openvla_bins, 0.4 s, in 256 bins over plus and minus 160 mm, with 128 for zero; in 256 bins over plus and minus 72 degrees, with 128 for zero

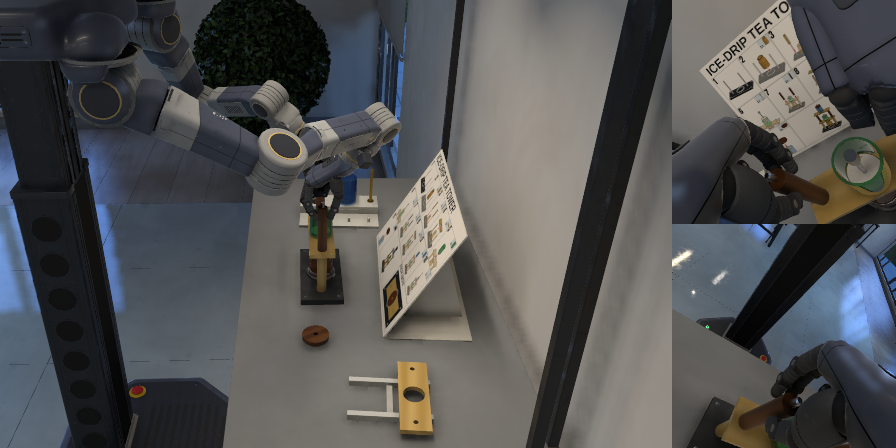R -28 -23 1469, -2 87 50, -100 -4 3, 17, tips 15 31 125, 24 63 125, 7 64 126, -10 40 66, -22 40 59. L -38 -92 1592, -2 87 50, -100 2 -8, 17, tips 15 -31 125, 24 -63 126, 6 -64 125, -10 -40 66, -21 -39 59. Base. Camera 939, 2 -86 -50

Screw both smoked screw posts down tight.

128 127 127 127 159 146 0 128 136 125 127 127 127 128 122 126 128 128 125 129 128 126 128 128 128 127 158 146 0 130 110 121 126 135 125 128 134 125 128 128 126 129 128 125 128 128 128
